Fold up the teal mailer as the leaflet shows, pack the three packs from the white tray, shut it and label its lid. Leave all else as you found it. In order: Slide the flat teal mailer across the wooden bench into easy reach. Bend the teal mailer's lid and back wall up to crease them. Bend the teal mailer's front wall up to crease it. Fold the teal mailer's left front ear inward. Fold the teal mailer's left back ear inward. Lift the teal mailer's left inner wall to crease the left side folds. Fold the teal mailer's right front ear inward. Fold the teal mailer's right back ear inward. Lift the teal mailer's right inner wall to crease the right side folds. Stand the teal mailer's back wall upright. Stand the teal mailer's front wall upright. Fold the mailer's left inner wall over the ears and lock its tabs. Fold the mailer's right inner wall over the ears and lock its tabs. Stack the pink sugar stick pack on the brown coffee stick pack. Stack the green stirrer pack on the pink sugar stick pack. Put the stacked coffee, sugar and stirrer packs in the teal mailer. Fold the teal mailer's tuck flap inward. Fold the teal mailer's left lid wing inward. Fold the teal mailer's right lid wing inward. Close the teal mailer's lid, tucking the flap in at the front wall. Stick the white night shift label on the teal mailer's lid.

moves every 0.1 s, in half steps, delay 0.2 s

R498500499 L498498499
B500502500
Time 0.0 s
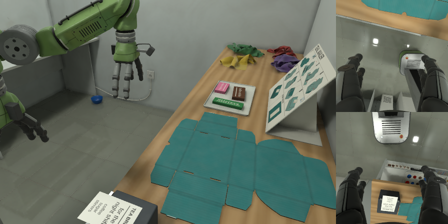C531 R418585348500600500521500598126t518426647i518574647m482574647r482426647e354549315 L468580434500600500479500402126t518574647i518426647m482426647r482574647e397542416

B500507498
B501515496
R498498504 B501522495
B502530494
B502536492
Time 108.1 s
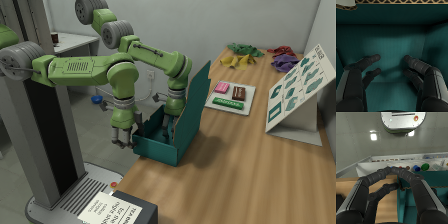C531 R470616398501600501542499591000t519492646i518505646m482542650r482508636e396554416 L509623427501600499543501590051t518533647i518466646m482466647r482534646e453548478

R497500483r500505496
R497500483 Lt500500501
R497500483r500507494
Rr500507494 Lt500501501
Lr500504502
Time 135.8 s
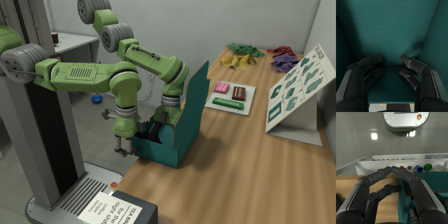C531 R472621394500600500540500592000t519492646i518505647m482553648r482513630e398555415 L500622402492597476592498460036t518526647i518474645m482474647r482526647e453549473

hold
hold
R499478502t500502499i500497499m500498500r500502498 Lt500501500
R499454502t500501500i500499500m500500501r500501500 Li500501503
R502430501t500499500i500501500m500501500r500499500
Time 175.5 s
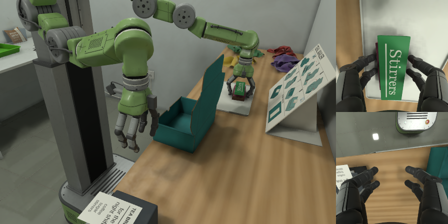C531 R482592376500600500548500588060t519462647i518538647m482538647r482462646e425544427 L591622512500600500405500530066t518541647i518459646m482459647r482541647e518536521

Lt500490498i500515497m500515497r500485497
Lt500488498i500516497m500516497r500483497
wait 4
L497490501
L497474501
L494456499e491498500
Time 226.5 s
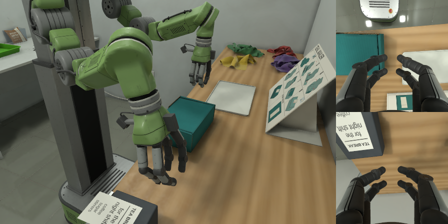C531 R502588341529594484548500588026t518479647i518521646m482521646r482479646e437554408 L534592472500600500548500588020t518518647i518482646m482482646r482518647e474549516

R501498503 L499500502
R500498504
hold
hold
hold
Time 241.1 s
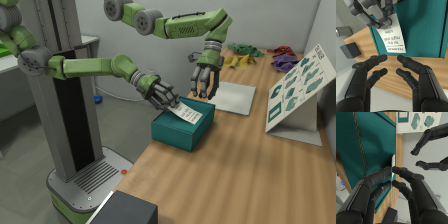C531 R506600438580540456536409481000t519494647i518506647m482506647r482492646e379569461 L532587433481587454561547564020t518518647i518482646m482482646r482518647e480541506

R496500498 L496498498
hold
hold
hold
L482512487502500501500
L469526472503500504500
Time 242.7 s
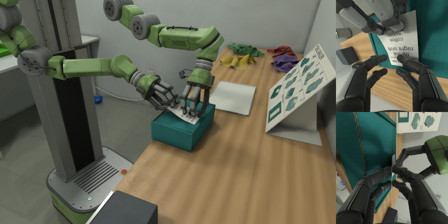C531 R506600438580540456536409481000t519494647i518506647m482506647r482492646e378569461 L523601425478587455560548564020t518518647i518482646m482482646r482518647e477545503

L497510501499500502500
L497510501
hold
hold
Lt500504501
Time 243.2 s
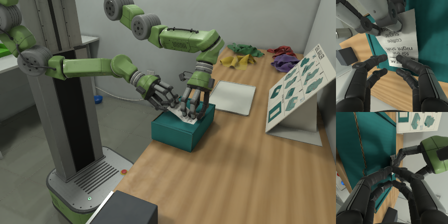C531 R506600438580540456536409481000t519494647i518506647m482506647r482493646e379569461 L523603425477587456559548565017t518515646i518482646m482482646r482518647e478545502

Lt500504502
Rt500504498i500495497m500497498r500502499 Lt500505502
R499498502t500501499i500498499m500499499r500501499
Rt500499500i500501500m500501500r500499500 Lt500506502
Rt500498500i500501500m500501500r500498500
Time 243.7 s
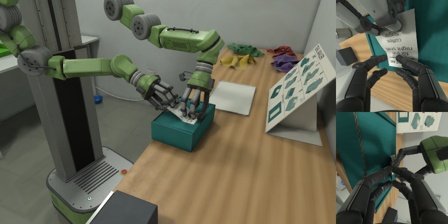C531 R506600438580540456536409481000t519494647i518507647m482506647r482492646e379569461 L523603425477587456559548565017t518515646i518482646m482482646r482518647e478544502

Rt500498500i500502500m500502500r500498500 Lt500507502
R498498499t500497500i500503500m500503500r500497500
Rt500494500i500506500m500507500r500494500 Lt500507503
Rt500488500i500511500m500511500r500486501 L496506503t500507503
Rt500482499i500515500m500515500r500479500 Lt500508503
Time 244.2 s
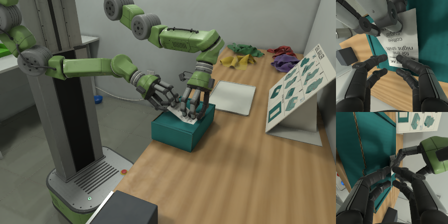C531 R506600438580540456536409481002t519490647i518509647m482508647r482490646e379569461 L523603425477587456559548565018t518516646i518482646m482482646r482518647e478544502

Rt500482498m500513500r500479500
Rt500487498m500508500r500482499
Rr500484500 Lt501509503
Ri500496499m500496499r500493501
Rt500512498i500481494m500482494r500513497 Lt500510503
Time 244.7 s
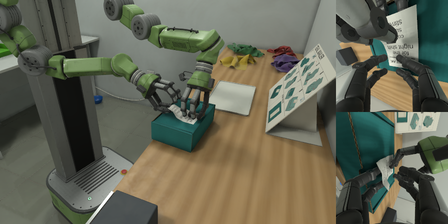C531 R506599437580540456535408481039t518469645i518524647m482524647r482474645e379569461 L523603425477587456559548565018t518516646i518482646m482482646r482518647e478544502

Rt500525493i500467485m500467485r500529489
Rt500532489i500461477m500461478r500538481
Rt500517494i500479489m500479489r500525488 Lt500511503
R496496503t500509498i500491498m500490497r500516494
R497494501t500500502i500500503m500499503r500508499 Lt499512503
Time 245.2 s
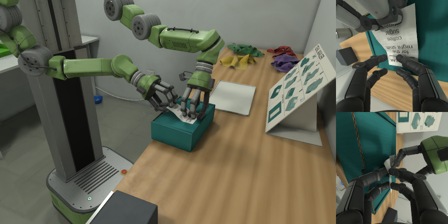C531 R506600437580541456536409481000t519488641i518499637m482501638r482489641e379569461 L523603425477587456559548565018t519516646i518482646m482482646r482518647e478544502

R499492502t500497503i500504504m500503504r500503501
R500492500t500495502i500506503m500505503r500500501 Lt499512503
R503492499t500494502i500508504m500506503r500498501
R503494499t500494502i500508504m500507503r500496501
R503494499t500495501i500507502m500507502r500495501
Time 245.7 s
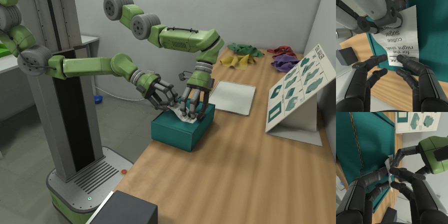C531 R506599437580540456535409481004t519484644i518505642m482505643r482489644e379569461 L523603425477587456559548565019t518517646i518482646m482482646r482518647e478544502

R503494499t500496501i500505502m500506502r500495501
R502494501t500497501i500504501r500496501 Lt500512503
R500494500i500503501m500503501r500497501
Rr500497501
Rt500499500m500502501
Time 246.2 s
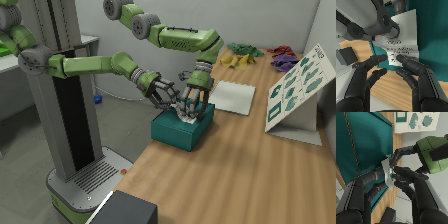C531 R507598437580540456536409481018t519478646i518512646m482513646r482483645e380568461 L523603425477587456559548565019t518517646i518482646m482482646r482518647e478544502

Rt500499500i500501501
hold
Ri500501500m500501500 Lt500512502
Rt500499500
Lt500511502
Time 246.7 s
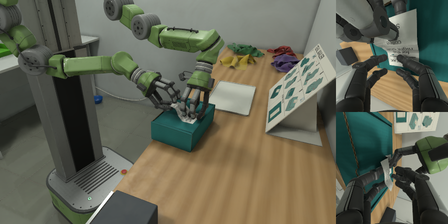C531 R507597437580540456536409481021t519477646i518514647m482515646r482481646e379568461 L523603425477587456559548565019t519517646i518482646m482482646r482518647e478544502

hold
Rr500499500 Lt499511503
hold
Lt499511504
hold
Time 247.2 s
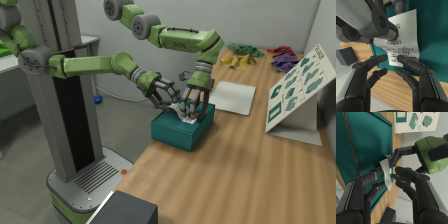C531 R507597437580540456536409481022t519476646i518514646m482515646r482481646e379568461 L523603425477587456559549565019t518518645i518482646m482482646r482518647e478544502

Lt500510504
hold
hold
hold
hold
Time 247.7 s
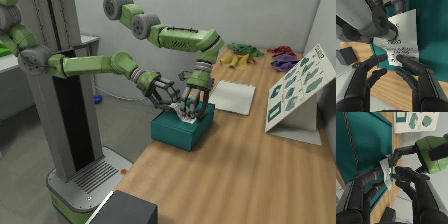C531 R507597437580540456536409481023t519476646i518514646m482515646r482480646e379568461 L523603425477587456559548565019t518517646i518482646m482482646r482518647e478544502

hold
hold
hold
hold
hold
hold
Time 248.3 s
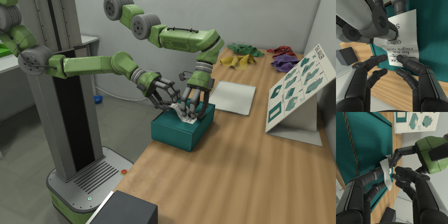C531 R507597437580540456536409481023t519476646i518514646m482515646r482480646e379568461 L523603425477587456559548565019t518517646i518482646m482482646r482518647e478544502

Lt500510503
hold
hold
hold
hold
hold
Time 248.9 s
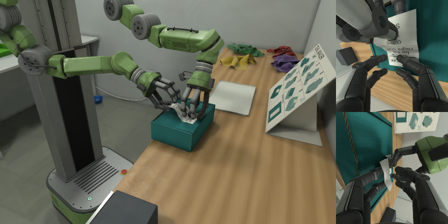C531 R507597437580540456536409481023t519476646i518514646m482515646r482480646e379568461 L523603425477587456559548565019t518517646i518482646m482482646r482518647e478544502

hold
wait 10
Lt500509502
hold
hold
hold
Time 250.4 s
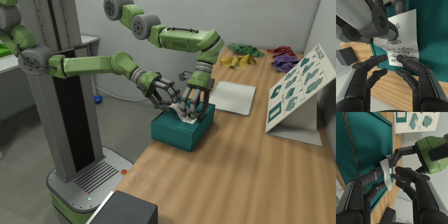C531 R507597437580540456536409481023t519476646i518514646m482515646r482480646e379568461 L523603425477587456559548565019t518517646i518482646m482482646r482518647e478544502

hold
hold
hold
Lt499510503
hold
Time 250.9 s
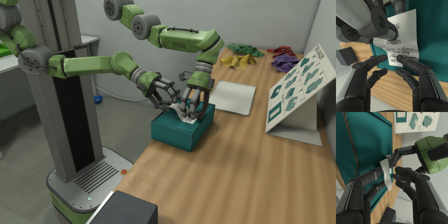C531 R507597437580540456536409481023t519476646i518514646m482515646r482480646e379568461 L523603425477587456559548565019t519517646i518482646m482482646r482518647e478544502

hold
hold
Lt500510504
hold
hold
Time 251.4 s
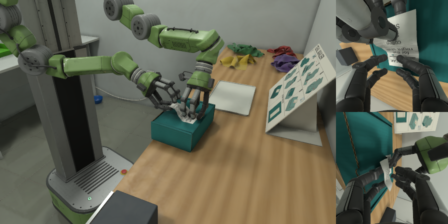C531 R507597437580540456536409481022t519476646i518514646m482515646r482480646e379568461 L523603425477587456559548565019t518517646i518482646m482482646r482518647e478545502

Lt500510503
hold
hold
hold
hold
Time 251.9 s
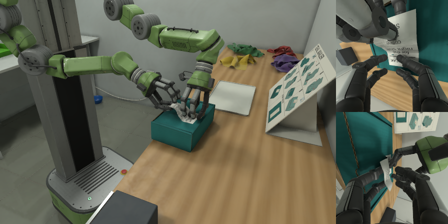C531 R507597437580540456536409481022t519476646i518514646m482515646r482480646e379568461 L523603425477587456559548565019t518517646i518482646m482482646r482518647e478544502

hold
hold
Rt500499500i500501500m500501500r500499500
Rt500498500i500502500m500502500r500498500 Lt500510502
Rt500497500i500503500m500503500r500497500
Rt500496500i500504500m500504500r500496500
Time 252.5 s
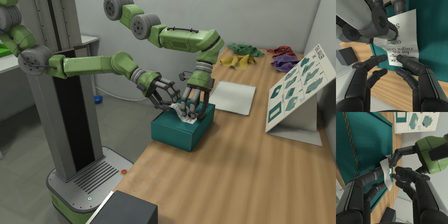C531 R507597437580540456536409481023t519475646i518515646m482516646r482480646e379568461 L523603425477587456559548565019t518517646i518482646m482482646r482518647e478544502

Rt500490500i500513500m500513500r500490500
Rt500490500i500513500m500513500r500489500
Rt500491500r500489501
Rt500495500i500506501r500492501 Lt500510503
Rt500499500i500498500m500497500r500499501
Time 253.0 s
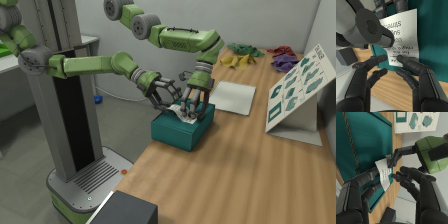C531 R507597437580540456536409481046t519465647i518527646m482528646r482470646e379568461 L523603425477587456559548565019t518517646i518482646m482482646r482518647e478544502

Rt500509498i500487497m500486497r500515497
Rt500520496i500473492m500473492r500530492
Rt500527492i500466485m500465485r500538485
Rt500513497i500482493m500482493r500520493
R492498503t500504501i500495501m500495501r500508499
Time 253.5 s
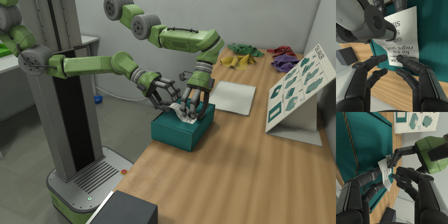C531 R507597437580540456536409481009t519482642i518507640m482507640r482487642e380568461 L523603425477587456559548565019t519517646i518482646m482482646r482518647e478544502

R482496511t500495504i500508507m500505505r500498503
R467494518t500493504i500510507m500508506r500495504
R455488525i500510505m500509504
R443478527r500498500 Lt499510504
R433464526t500503500i500501501m500501501r500504499
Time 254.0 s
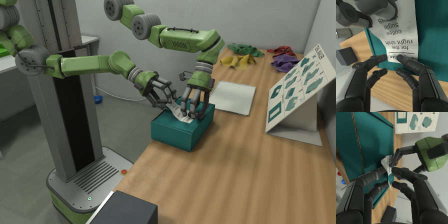C531 R503597439580540456536409481014t519478646i518508644m482508643r482484646e377568461 L523603425477587456559548565019t519517646i518482646m482482646r482518647e478544502

R439462498i500500501m500500501r500503499 Lt499511504
R462476449t500501500i500500501m500500501r500501500 L496508500500500500500
R483490413i500501501m500501501 L497510501
R491500401r500498500 Lt500509502
R496500401i500501500m500502500
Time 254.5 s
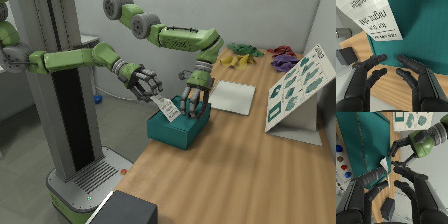C531 R490590436580540456536409481016t519480646i518512646m482512646r482485646e363566460 L523602425477587456559548565020t518519647i518482646m482482646r482518647e478544502

R496500401r500498501 Lt500509502
R494498422t500499500i500501500m500501500
R496498461i500501500
hold
hold
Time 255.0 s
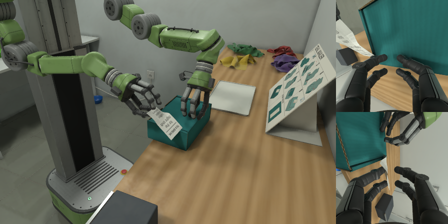C531 R489590413580540456536409481018t519479646i518513646m482514646r482482646e365565463 L523603425477587456559548565020t518518646i518482646m482482646r482518647e478544502

Lt500508502
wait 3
R500500500
hold
R499500502 Lt500508503
R499500502m500501500
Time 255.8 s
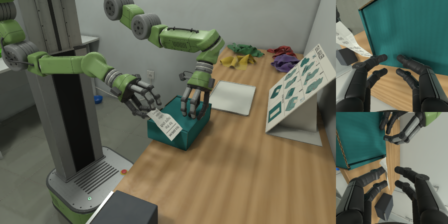C531 R489590413580540456536409481019t519478646i518514646m482514646r482482647e365565463 L523603425477587456559548565020t518518646i518482646m482482646r482518647e478544502

Rt500501500i500498500m500498500r500503499
Rt500503500i500497499m500497499r500505498
Ri500496499m500496499
Rt500503499m500496499
Rt500502499i500497499r500502500 Lt499507503
Rt500502499
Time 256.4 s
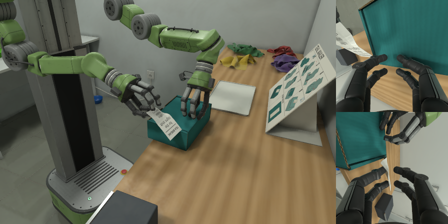C531 R489590413580540456536409481014t519481646i518511645m482511645r482487645e365565463 L523603425477587456559548565019t519518646i518482646m482482646r482518647e478544502

Rt500501500m500499500
R500498500i500499500m500499500r500501500
R499488502r500501500
R502474505t500501500i500499500m500499500 L497506501t500508502
R507468519i500499500m500499500r500501500 L496494500
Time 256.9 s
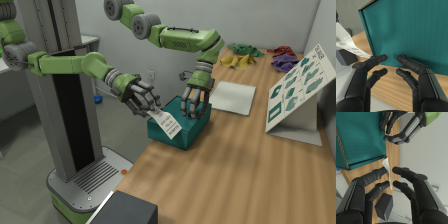C531 R489590413580540456536409481009t519483645i518508645m482509645r482488645e365565463 L523603425477587456559548565019t518517647i518482646m482482646r482518647e478544502

R513472533499500497500r500501500 L495480502
R518486551t500501500i500499500m500499500r500501500 L494464504499500497500
R524498562497500496500i500499500r500501500 L490452507497500496500t500498499
R525504569498500495500m500499500 L485448508497500496500t500494498
R527506570498500495500t500501500i500499500m500499500r500501500e509504495 L485452508498500495500e487506509
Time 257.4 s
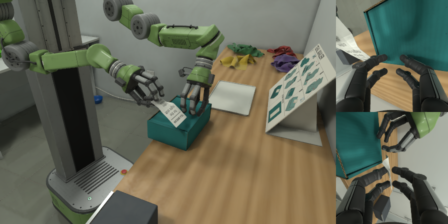C531 R493584421581539456534408481007t519484645i518507645m482507645r482489645e366565462 L522598425478587456559548565026t518525648i518482646m482482646r482518647e477544503

R526512567497500496500i500499500e525508494 L486458507497502496500
R527518561m500499500r500501500e528512497 L489468506497502496500e497502501
R523530546t500501500i500499500m500499500r500501500 L494482504e495494506
R517540530503498504500i500499500e513500500 Le497496501
R507544514504498506500m500499500r500501500
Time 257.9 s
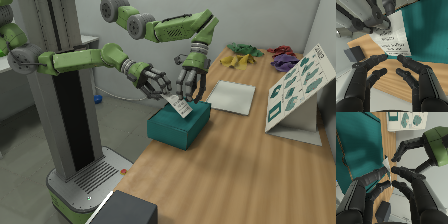C531 R501588438582536455531407483005t519485645i518506645m482506645r482491645e372568461 L519587427482587454561547564021t518519647i518482646m482482646r482518647e473545505

R502540505505500504500t500501500i500499500r500502500
R500532500503500504500m500499500
R500524500503500504500i500499500m500498500 L497498501
R500510500501500503500i500499500
R497504501t500501500m500497499
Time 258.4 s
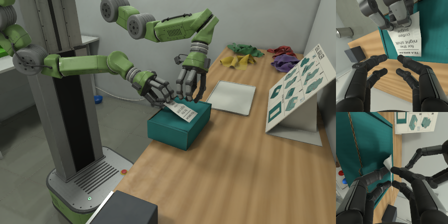C531 R502598440580540456535408480002t519486645i518505645m482506645r482491645e375568461 L519587427481587454561547563021t518519647i518482646m482482646r482518647e473545505

Ri500499500r500502499
hold
Rr500503499
hold
R498498499
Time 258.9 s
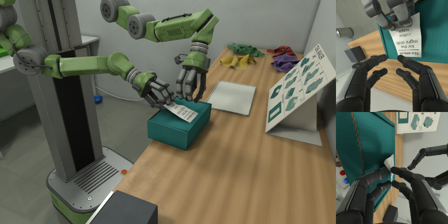C531 R502599440580541456536409480002t519487646i518504645m482505645r482491645e375568461 L519587427481587454561547563021t518519647i518482646m482482646r482518647e473545505

Rm500497499
R497498501
hold
R497498501i500499499
hold
Re502488501 L497512501e501494498
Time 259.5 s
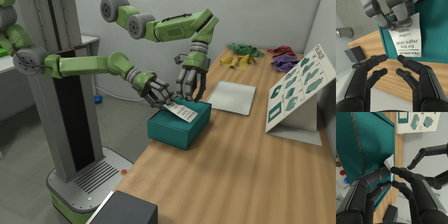C531 R502599440580541456536409480002t519487646i518504645m482505645r482491645e375568461 L519587427481587454561547563021t518519647i518482646m482482646r482518647e473545505

Ri500499500 L498534499503500504500
L498546499502500505500
Rm500497498 L499546502
L499538502502498501500
L497530501
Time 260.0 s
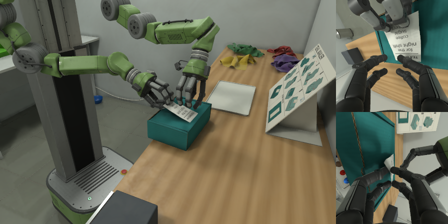C531 R502599440580541456536409480001t519487646i518504645m482505645r482491645e375566461 L519594427479587455560548564021t518519647i518482646m482482646r482518647e474544505

L497522501500500500500
L495516502
L497510501499500502500
L497510501
L499510502502500501500
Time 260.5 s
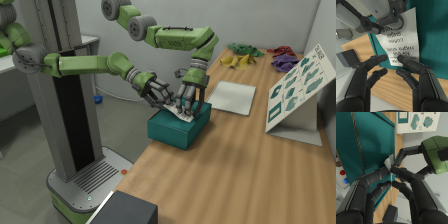C531 R502599440580541456536409480001t519487646i518504645m482505645r482492645e375566461 L519601427478587455560548564021t518519647i518482646m482482646r482518647e474546505

L496510503502500501500
L497508501
Lt501502501
L496506500t501503502
Lt501504502
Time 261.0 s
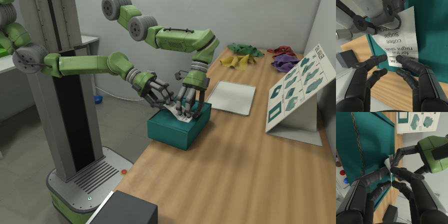C531 R502599440580541456536409481001t519487646i518504645m482505645r482491645e375566461 L519603427477587456559548565017t518515645i518482646m482482646r482518647e474546504

hold
Rm500498500r500501500 Lt500506502
R500498500i500500501m500500501r500501500 Lt500506503
Rt500499500i500501500m500501500r500499500 Lt500507503
Rt500498500i500502500m500502500r500498500 Lt500507503
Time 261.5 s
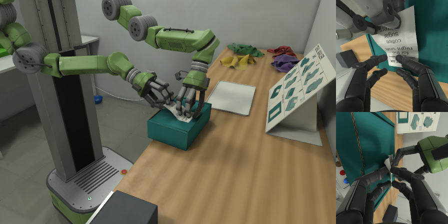C531 R502599440580541456536409481001t519487646i518504645m482506645r482491646e375566461 L519603427477587456559548565017t519515645i518482646m482482646r482518647e474546504

Rt500497500i500503499m500503499r500497500 Lt500507503
Rt500496500i500504500m500503500r500496500 Lt500508503
Rt500489501i500514501m500513501r500488501
Rt500482501i500520502m500519502r500479501
Rt500475500i500523502m500522501r500472500 Lt500509502
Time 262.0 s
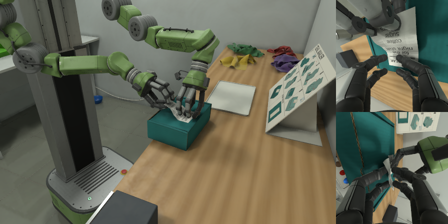C531 R502599440580541456536409480012t519481646i518509645m482511645r482487645e375566461 L519603427477587456559548565018t519516646i518482646m482482646r482518647e474546504

Rt500473498i500521501m500521501r500470499
Rt500479497m500514500r500474498 Lt500509502
Rt500489499i500508500r500478498 Lt499509502
Rt500495500r500481498 Lt499509503
R497514501t500505502i500502500r500494501
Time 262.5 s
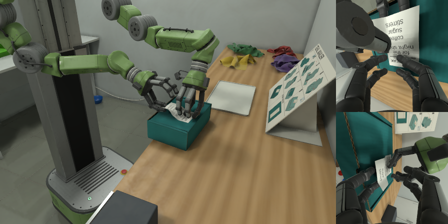C531 R503597440580540456535408481065t518454645i518535647m482536647r482463645e376566461 L519603427477587456559548565019t519517646i518482646m482482646r482518647e474546504

R498514499t500506502r500498502 Lt500510503
R501510498t500506502r500499502
Rt500501501i500499500m500499500r500500501
R502502496t500504499i500491499m500491499r500506499
R504500497t500503500i500501500m500501500r500495500
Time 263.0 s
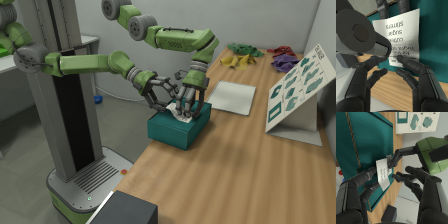C531 R503597439580541456536409481062t518459647i518538647m482538647r482466647e376566461 L519603427477587456559548565019t518517646i518482646m482482646r482518647e475546504

R504496497t500502500i500502500m500502500r500493500
R503494499r500491500 Lt500511503
R503494499r500493500
R503494499
Rr500496501
